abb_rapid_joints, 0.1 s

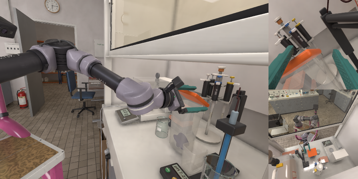R joints -104 74 -77 116 17 -63 -51, 702 478 274, 71 70 -6, 49 -56 -67, 80. Camera 656 -26 404, -39 89 -24, 91 42 6
MoveAbsJ [-103.8,73.6,-77.2,115.7,16.6,-63.2,-50.9], vmax, fine, tool0;
g_MoveTo 80.0;

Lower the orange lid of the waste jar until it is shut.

MoveAbsJ [-104.7,72.6,-75.7,118.8,13.0,-63.6,-50.4], vmax, fine, tool0;
